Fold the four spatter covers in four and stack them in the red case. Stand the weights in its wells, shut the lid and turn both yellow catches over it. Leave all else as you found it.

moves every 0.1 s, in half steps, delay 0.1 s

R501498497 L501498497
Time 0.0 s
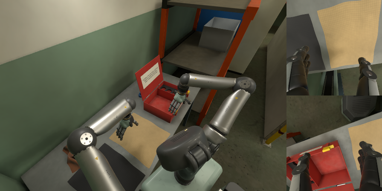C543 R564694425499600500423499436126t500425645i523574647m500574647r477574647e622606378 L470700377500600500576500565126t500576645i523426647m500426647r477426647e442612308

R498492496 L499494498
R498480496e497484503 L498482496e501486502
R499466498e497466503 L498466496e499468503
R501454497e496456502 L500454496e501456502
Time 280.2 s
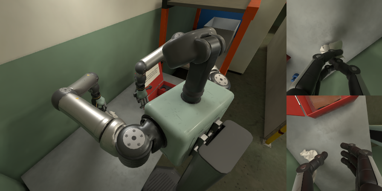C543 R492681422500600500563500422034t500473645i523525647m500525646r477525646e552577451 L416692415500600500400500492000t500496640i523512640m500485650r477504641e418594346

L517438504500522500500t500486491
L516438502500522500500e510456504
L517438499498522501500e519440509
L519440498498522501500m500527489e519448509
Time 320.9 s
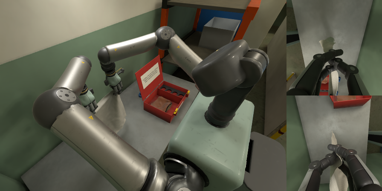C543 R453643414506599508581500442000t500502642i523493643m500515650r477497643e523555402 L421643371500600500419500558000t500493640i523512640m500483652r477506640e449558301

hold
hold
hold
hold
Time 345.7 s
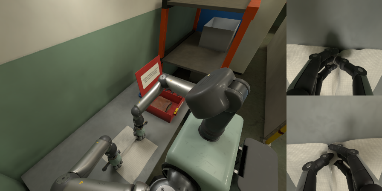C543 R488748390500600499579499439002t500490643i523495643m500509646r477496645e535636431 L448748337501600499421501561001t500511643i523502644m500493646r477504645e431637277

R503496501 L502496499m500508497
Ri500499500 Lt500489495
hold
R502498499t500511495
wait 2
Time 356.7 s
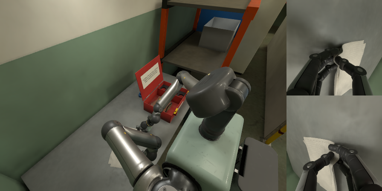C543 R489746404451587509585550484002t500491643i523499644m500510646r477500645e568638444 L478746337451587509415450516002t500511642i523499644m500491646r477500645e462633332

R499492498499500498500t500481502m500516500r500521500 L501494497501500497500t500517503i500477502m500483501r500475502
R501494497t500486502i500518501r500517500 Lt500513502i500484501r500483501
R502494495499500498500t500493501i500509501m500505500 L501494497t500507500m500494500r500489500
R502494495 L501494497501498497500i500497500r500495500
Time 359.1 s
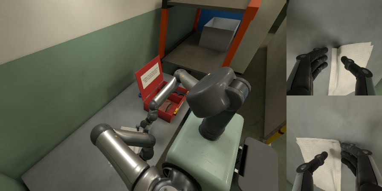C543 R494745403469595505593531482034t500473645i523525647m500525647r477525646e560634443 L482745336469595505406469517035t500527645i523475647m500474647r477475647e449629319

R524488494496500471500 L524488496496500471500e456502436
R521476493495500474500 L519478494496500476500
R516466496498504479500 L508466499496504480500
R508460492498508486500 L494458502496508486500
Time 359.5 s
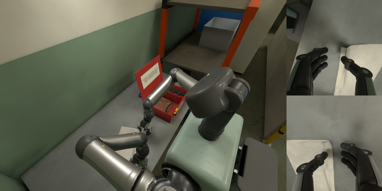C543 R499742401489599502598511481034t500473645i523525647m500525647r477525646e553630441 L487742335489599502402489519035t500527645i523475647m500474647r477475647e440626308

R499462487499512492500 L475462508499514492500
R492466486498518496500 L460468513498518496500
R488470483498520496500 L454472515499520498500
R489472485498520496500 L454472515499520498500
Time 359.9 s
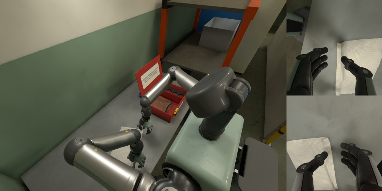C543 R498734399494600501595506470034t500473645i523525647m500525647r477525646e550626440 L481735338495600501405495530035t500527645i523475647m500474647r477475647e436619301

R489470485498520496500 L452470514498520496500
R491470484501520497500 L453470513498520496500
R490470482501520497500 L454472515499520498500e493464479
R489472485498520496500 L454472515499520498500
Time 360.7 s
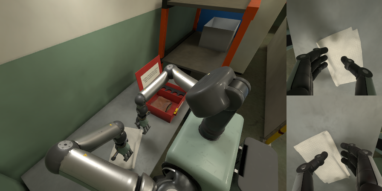C543 R493722393499600500582501442034t500473645i523525647m500525647r477525646e543620437 L460723346499600500418499558035t500527645i523475647m500474647r477475647e434606292

R491480480499526498500e479476487 L466480527499526498500e507484510
R491484480498530501500 L472484531500530500500e511482521
R493486479498534501500 L474486537500534500500e514484527
R495486478500534500500e483490490 L475486539502534499500
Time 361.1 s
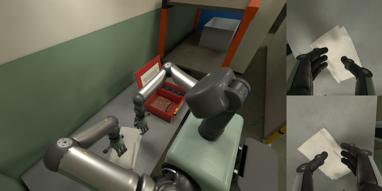C543 R491718389499600499567500426034t500473645i523525647m500525647r477525646e539617435 L453719352501600500432501574035t500527645i523475647m500474647r477475647e436602295

R494488476500532500500e479480487 L475486539502532499500
R492486477501532502500e482482488 L474486535502532499500
R493486479501530502500e485492489 L475488533502530499500
R494488481498528501500 L478490531500526500500
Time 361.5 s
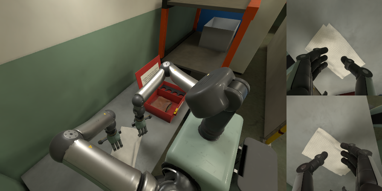C543 R489716384499600500547501412034t500473645i523525647m500525647r477525646e535614432 L447716361502600500453501588035t500527645i523475647m500474647r477475647e438600300

R496492484498522501500 L485490526500522500500
R498494490500516500500 L490492517501516502500
L494496507501508502500
R500496496
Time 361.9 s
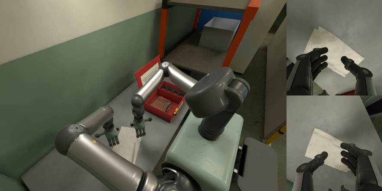C543 R488714382499600499533500406034t500473645i523525647m500525647r477525646e534614431 L443714366502600500467501594035t500527645i523475647m500474647r477475647e440599304

hold
L502498499
R501500497t500498500i500502500m500502500r500501500 L503498501502502499500t500501500i500498500m500499500r500498500
R500504496500506500500t500495500i500505500m500505500r500505500 L503504503500506500500t500505500i500494500m500495500r500494500
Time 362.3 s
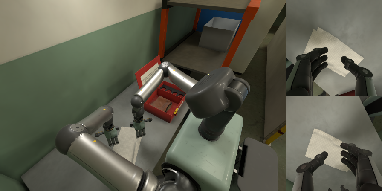C543 R488714382499600500533500406034t500473645i523525647m500525647r477525646e534614431 L443714366502600500467500594035t500527645i523475647m500474647r477475647e440599304

R497510493500510500500t500492500i500508500m500508500r500508500 L504510505500510500500t500508500i500491500m500492500r500491500e499520509
R495516489498514501500t500489500i500510500m500510500r500511500 L506514508500514500500t500511500i500490500m500490500r500489500e497530508
R494520485498520501500i500508500m500508500 L507520510500518500500
R493522483501522502500 L507524512500522500500
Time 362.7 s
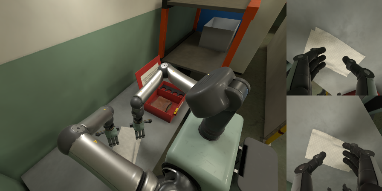C543 R487717380499600499525499403050t500466645i523533647m500533647r477534646e532617430 L444717368502600500475500597050t500534645i523466647m500467647r477466647e440603306

R492524482501524502500 L508524514500524500500
R492526482498524501500 L509524516500524500500
R490526482498524501500 L508524514500524500500i500499500e510528524
R490526482498524501500 L508524514500524500500e505538517
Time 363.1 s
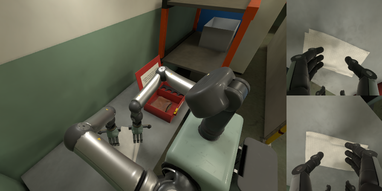C543 R484723376498600499507499400057t500462645i523536647m500536647r477537646e529622428 L445723371502600499493501600057t500538645i523464647m500464647r477463647e443607311

R492526482500524500500 L506524515500524500500e509532520
R492526482501524502500 L506526515500524500500
R493528483499524503500 L508528514502524499500e514526522
R495530489498516501500 L506530508500516500500e505540513
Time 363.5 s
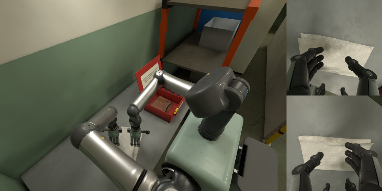C543 R482729373497600499488499401057t500462645i523536647m500536647r477537646e526628425 L447729375503600498512501599057t500538645i523463647m500464647r477463647e445613315

R499534492500508500500 L506534504500508500500
R500538496 L503538501
R501540497 L500540500
R502538499 L501538497500502500500e507538506
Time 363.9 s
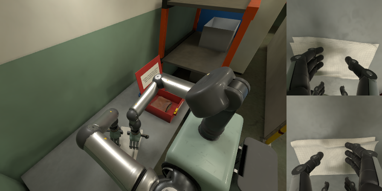C543 R482736372497600499482499402057t500462645i523536647m500536647r477537646e525632423 L447736376503600498518501598057t500538645i523463647m500464647r477463647e446619316

R502534499500502500500 L502534499e505542502
R501526497e498514494 L502526499e505534502
R501520497e498508494 L501518497
L501508497
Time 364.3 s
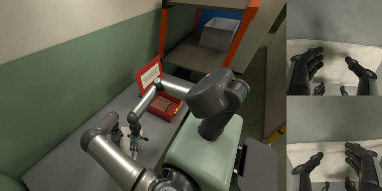C543 R482744372497600499482499402057t500462645i523536647m500536647r477537646e525637422 L447744376503600498518502598057t500538645i523463647m500464647r477463647e447627317

R502502499
L502498499
hold
hold
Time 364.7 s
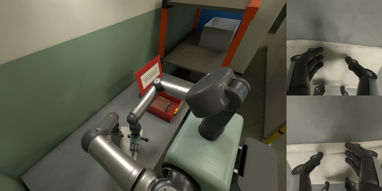C543 R481745372497600499482498402057t500462645i523536647m500536647r477537646e525637422 L447745376503600498518502598057t500538645i523463647m500464647r477463647e447628317

hold
R503500501 L500500496
R503502503 L500504496
R502504504 L500504496501500502500
R502504504 L500504496
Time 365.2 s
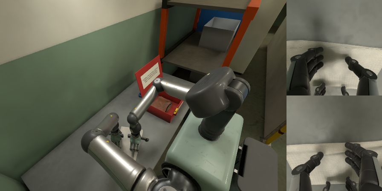C543 R482746373497600499482498402057t500462645i523536647m500537647r477537646e525637422 L447746376502600498518501598057t500538645i523463647m500464647r477463647e447628317

hold
hold
hold
R502500499 L501500497
R502502499 L501502497
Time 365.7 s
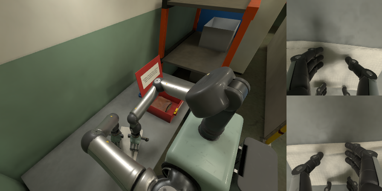C543 R482746373497600499482498402057t500462645i523536647m500537647r477537646e525638422 L447746375502600498518501598057t500538645i523463647m500464647r477463647e447628317

R502504499 L501504497
R501506497 L502506499
R501506497 L502506499
R501504497 L502504499
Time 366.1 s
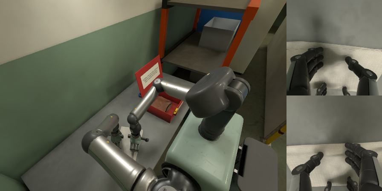C543 R482748373497600499482499402057t500462645i523536647m500537647r477537646e525638422 L447748375502600498518501598057t500538645i523463647m500464647r477463647e447629317

R501504497 L502504499
R502504499 L503506497m500499500
R500506500
L501504497
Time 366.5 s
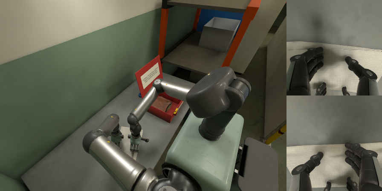C543 R482748373497600499482499402057t500461645i523537647m500537647r477537646e525639421 L447748375501600498518502598058t500539645i523463646m500464647r477463647e447630318

hold
R500504500498500501500 L502506499i500500501
hold
Ri500501500m500501500 Lm500499500
hold
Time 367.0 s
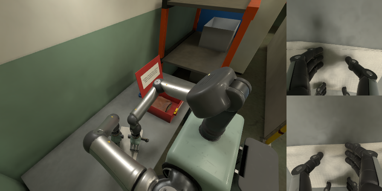C543 R482748373497600499482499402058t500461645i523537647m500537647r477537646e525639421 L447748375501600498518502598058t500538645i523463646m500463647r477463647e448630318

hold
R502504499500500500500
R502504499502500499500 L501504497499500498500
L501504497497500499500
hold
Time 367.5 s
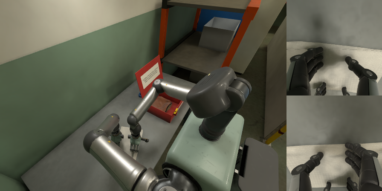C543 R482748373498600500482500402058t500461645i523537646m500537646r477537646e524639421 L447748375501600497518503598058t500538645i523463647m500463647r477463647e448630319

Ri500501500
hold
hold
R500506500
Li500501501
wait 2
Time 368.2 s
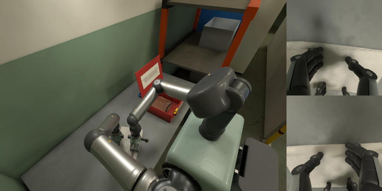C543 R482748373498600500482500402058t500461645i523537646m500537646r477537646e524639421 L447748375501600496518503598058t500539645i523463647m500463647r477463647e448630319

R502504499t500504500i500497500m500497500r500497500 Lt500497500i500504500m500503500r500504500
Rt500505500i500495500m500495500r500495500 Lt500495500i500505500m500505500r500505500
R502504499503500501500 Lr500505500
Rt500505500i500495500m500495500r500495500 Lt500495500i500505500m500505500r500505500
Rt500505500i500496500m500495500r500495500 Lt500495500i500505500m500505500r500505500
R503506501t500505500i500496500 Lt500495500i500505500m500505500r500505500
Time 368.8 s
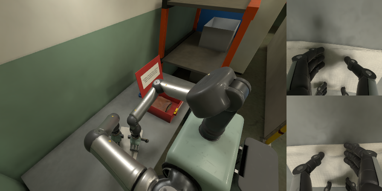C543 R482748373497600501482500402050t500465645i523533646m500533646r477532646e524639421 L446748375501600496518503598050t500535645i523467647m500468647r477468647e448630319

Rt500505500i500496500m500495500r500495500 Lt500495500i500505500m500505500r500506500
R503504501t500505500i500496501r500495500 L503504497497502499500t500495500i500505500m500505500r500506500
Rt500505500i500496501m500496500 Lt500495500i500505500m500505500r500506500
Rt500505500i500496501m500496501r500496501 L503506497500500500500t500495500i500505500m500505500r500506500
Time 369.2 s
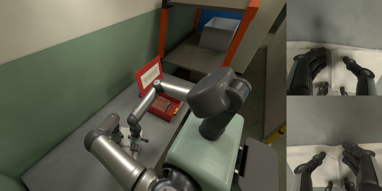C543 R482748373497600501482501402042t500469645i523529646m500529646r477527646e524639421 L447748375501600496519504598040t500531645i523471647m500473647r477475647e449630319

R503506501t500505500i500496500m500496500r500496500 Lt500495500i500505500m500505500r500506500
Rt500505500i500495500m500495500r500495500 L501504497i500505500m500505500r500506500
Rt500505500m500495500r500494500 L501504497t500495500i500505500m500505500r500506500
R503504501t500505500i500496500m500495500r500495500 Li500505500m500505500r500506500
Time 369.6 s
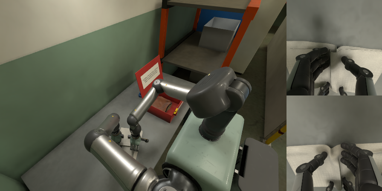C543 R482748373497600501482501402033t500474645i523524646m500525646r477522647e524639421 L447748375501600496519503598031t500527645i523476646m500478647r477482647e448630319

Rt500505500i500496500m500496500r500495500 L501506497t500496500i500504500m500505500r500506500
Rt500505500i500496500m500495500r500495500 Lt500496501i500504501m500505500r500506500
R502506499t500505500i500496500r500495500 L503504497t500496501i500504501m500505500r500506500
Rt500505500i500496501m500496500r500495500 Lt500496500i500504500m500505500r500506499
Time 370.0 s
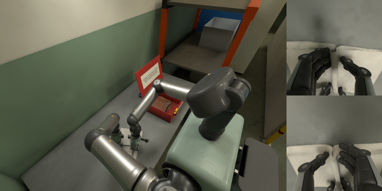C543 R482748373497600501482501402024t500478645i523520646m500520646r477516647e524639421 L447748376501600496519504598021t500523645i523481646m500484647r477488647e448630319

Rt500505500m500496500r500495500 Lt500495500i500505500m500505500r500506500
R502504499i500496501m500496501r500495500 Lt500495500i500505500m500505500r500506500
Rt500504500i500496500m500496500r500495500 Lt500495500m500505500r500505500
Rt500505500i500495500m500495500r500494500 Lt500495500i500504500m500506500r500506500
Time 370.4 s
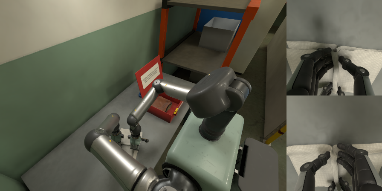C543 R481748373497600501482501402016t500483645i523515646m500516647r477512647e524639421 L447748376501600496519504598013t500519645i523485646m500488647r477494647e448630319

Ri500495500m500495500r500494500 Lt500495500i500505500m500506500
Rt500505500m500495500r500494499 Lt500499499m500506499
Rt500505500i500496500m500495500r500493499 Lt500499499i500505500m500502499
Rt500501500i500495500m500494500r500493499 L501506497i500505500r500502499
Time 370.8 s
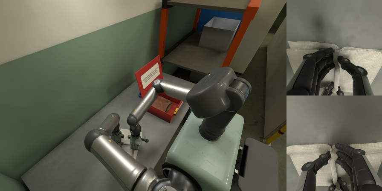C543 R481748373497600501482501402010t500485645i523511646m500512647r477507647e524639421 L447748375501600496519504598008t500518645i523490646m500492647r477498647e448630319

Ri500495500m500494499
Rt500500499i500495500m500498499 Lt500499500i500504501
Ri500495500r500496499 Li500504501
Ri500495500 Li500499500
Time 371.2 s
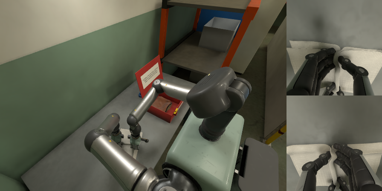C543 R481748373497600501482501402009t500484645i523505647m500511647r477503647e524639421 L447748375501600496519504598009t500518645i523493647m500492647r477499647e448630319

Ri500497500r500498499 Lt500492497i500502498m500504498r500504498
Rt500507498i500498499m500496499r500495498 L502504499t500486494i500505497m500507497r500507496
Rt500514494i500496497m500493497r500492496 Lt500482492i500508496m500510496r500510495
Rt500518492i500493496m500490496r500490495 Li500507498
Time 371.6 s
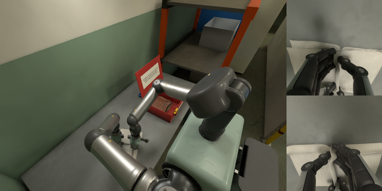C543 R481748373497600501482501402008t500485645i523502646m500511647r477502647e524639421 L447748375501600496519504598004t500515644i523496645m500493646r477501646e448630319

hold
Lr500507497
Ri500499499
Rt500512495 Lt500488495
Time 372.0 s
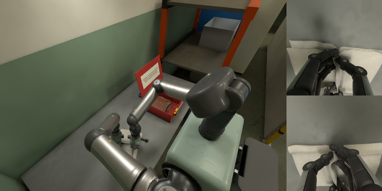C543 R481748373497600501482501402002t500490643i523496642m500510646r477500646e524639421 L447748376502600496519504598002t500512643i523501643m500493646r477503645e448630319

hold
R504500500 L498498496
R504492500 L498490496
R504478498 L499478498t500488495
R504466498499498498500 L499464498500498500500
R506458498r500492496 L499456498502496499500
